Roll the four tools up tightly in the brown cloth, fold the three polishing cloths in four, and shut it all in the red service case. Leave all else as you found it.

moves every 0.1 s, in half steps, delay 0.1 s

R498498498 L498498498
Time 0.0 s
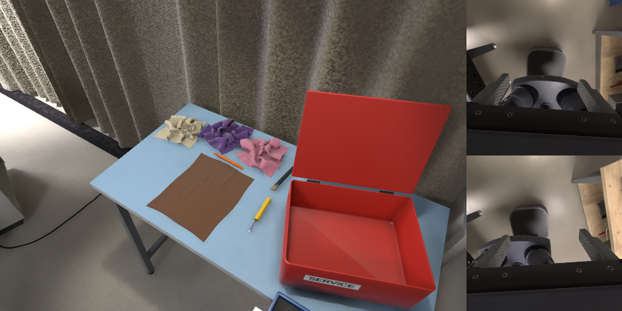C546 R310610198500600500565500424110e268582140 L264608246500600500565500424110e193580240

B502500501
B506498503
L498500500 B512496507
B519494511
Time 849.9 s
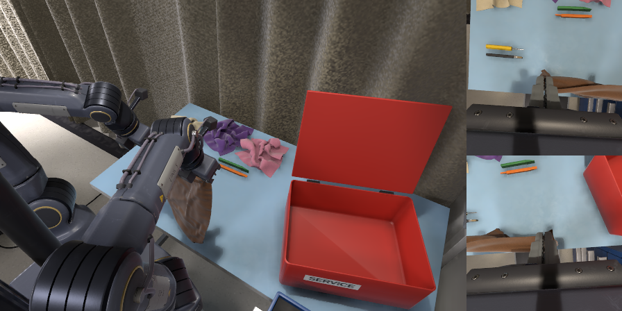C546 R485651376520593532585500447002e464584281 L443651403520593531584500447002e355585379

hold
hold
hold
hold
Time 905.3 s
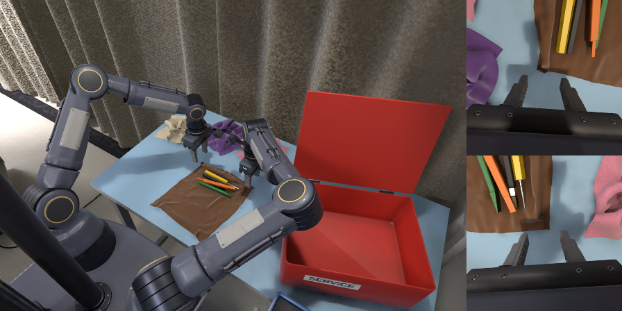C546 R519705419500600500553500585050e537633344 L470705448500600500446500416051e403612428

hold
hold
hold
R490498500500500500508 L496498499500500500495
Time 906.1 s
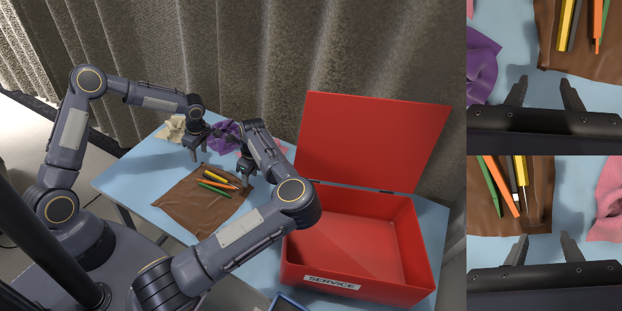C546 R515705419500600500554500584061e536633346 L469705449500600500446500416044e401612428

R440498504500500500505e486498525 L479496510498498498493
R440498504e484500527 L482496511500500500500
R440500506 L483494509500500500496
R441504508 L485496507
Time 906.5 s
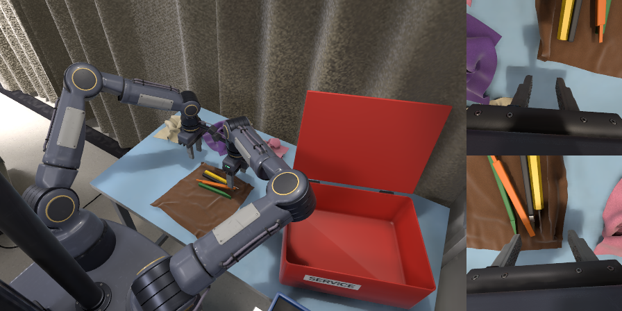C546 R503705421500600500554500584074e533632350 L465705452500600500447500415033e398612428

R443506508500500500504 L487494506500500500497
R441506508 L487496506
R443506510 L487496506
R451508509e483510529 L489496504
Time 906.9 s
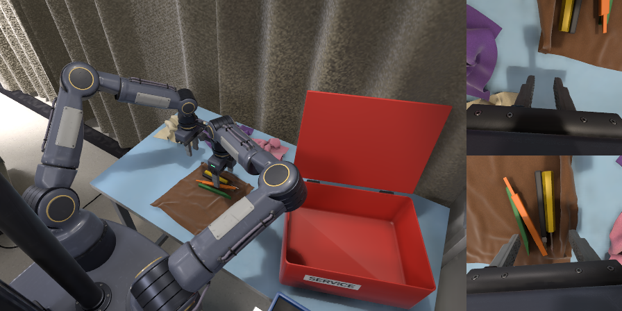C546 R492706422500600500554500584078e529632355 L463704453500600499447500415030e396611428

R460510505e488514524 L490496502
R476514502
R488516500 L498498500
R496514499
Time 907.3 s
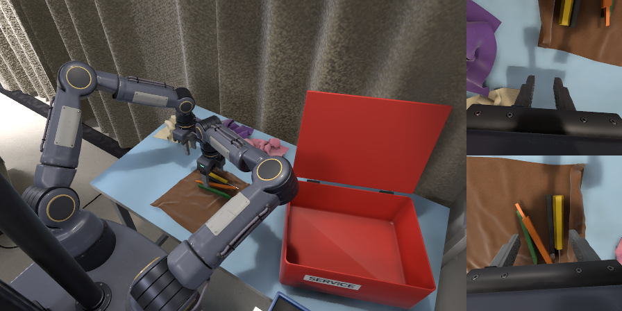C546 R484709424500600500553500584078e526634360 L461704454500600499447500415030e395611428

R498510498
R500504498
hold
hold
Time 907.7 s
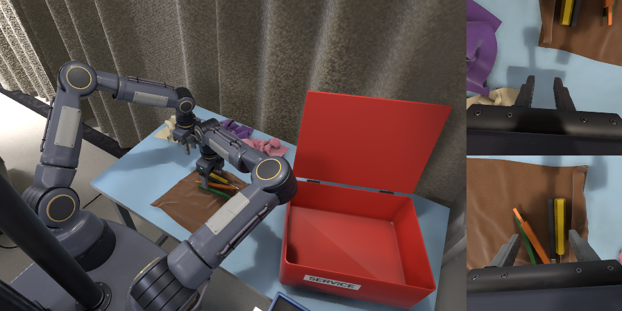C546 R484711424500600500553500584078e526635361 L461704454500600499447500415030e395611428

hold
hold
hold
hold
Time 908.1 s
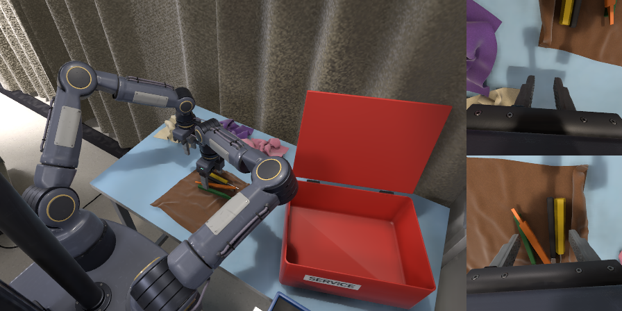C546 R484711424500600500553500585078e527635361 L461704454500600499447500415030e395611428

hold
R499498494500500500516
R500498488500500500520
R501500484
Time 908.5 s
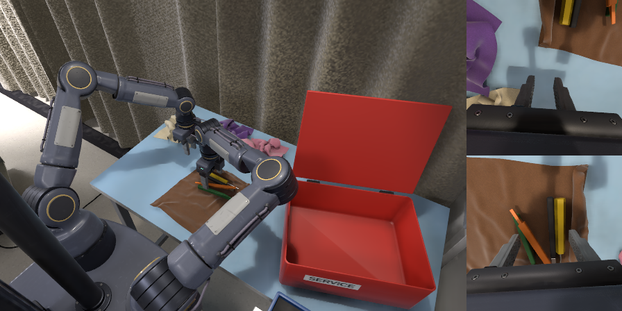C546 R484711424500600500553500585078e527635361 L461704454500600499447500415030e395611428

R503502481
R502506486
R501512492
R499516496
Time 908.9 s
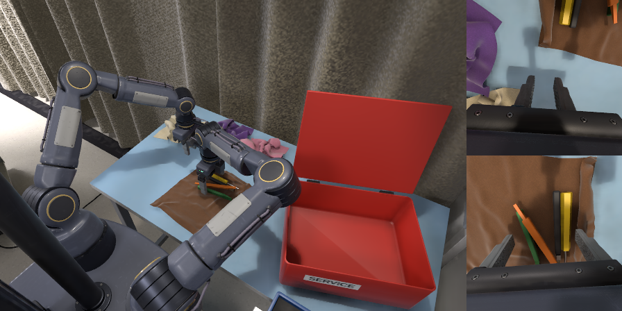C546 R484712421500600500553500585098e528634359 L461704454500600499447500415030e395611428

R500516498502500500497
R500510500
R503506504
R503502506500498500497
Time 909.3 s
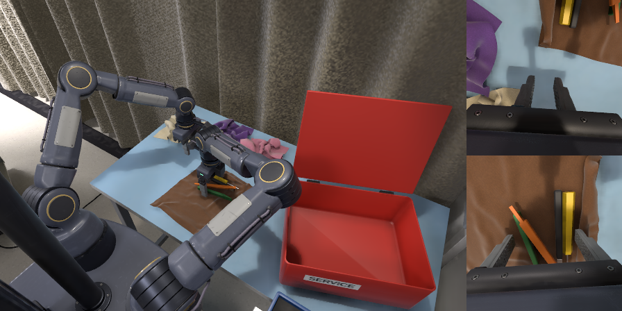C546 R484715421500600501553500584095e528635359 L461704454500600499447500415030e395611428

R503500506
R503498506500500500497
R505498507
R505500507500500500497
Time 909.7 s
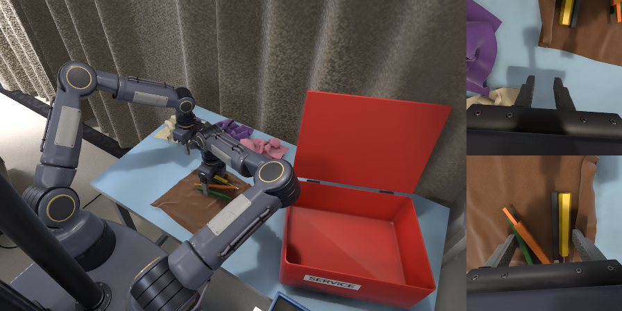C546 R485715422500600500553500585089e528636360 L461704454500600499447500415030e395611428

R505500505
R505498505500500500497
R505498505
R503498506500500500497
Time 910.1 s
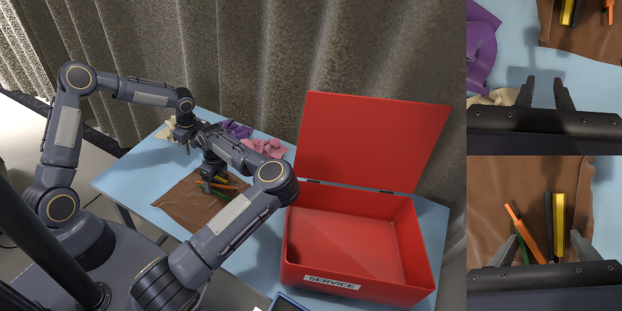C546 R486715424500600500553500585083e528636360 L461704454500600499447500415030e395611428

R503498506
R503498506500500500497
R503500506
R503500504500500500497
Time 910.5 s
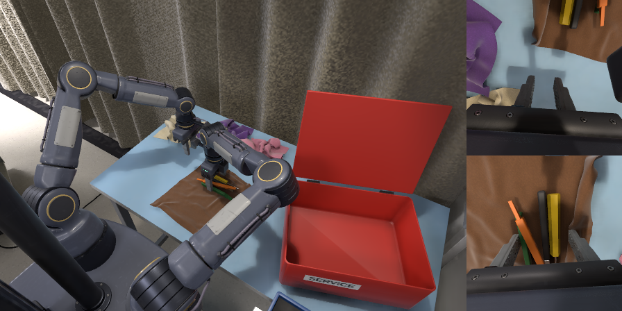C546 R487715425500600500553500585077e527637361 L461704454500600499447500415030e395611428

hold
R500498500502500500497
Re502508502
R500498498500500500497
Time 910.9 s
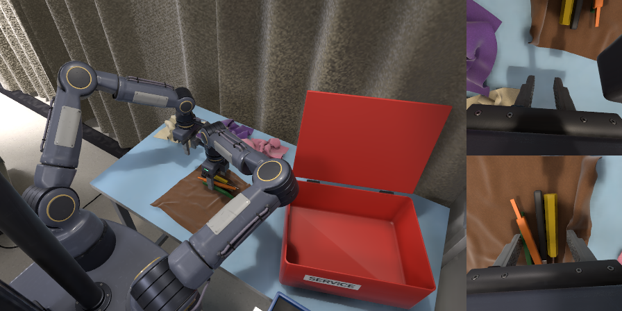C546 R488715426500600501553500585071e528637361 L461704454500600499447500415030e395611428

hold
R500498498500500500497
hold
R500498498500500500497
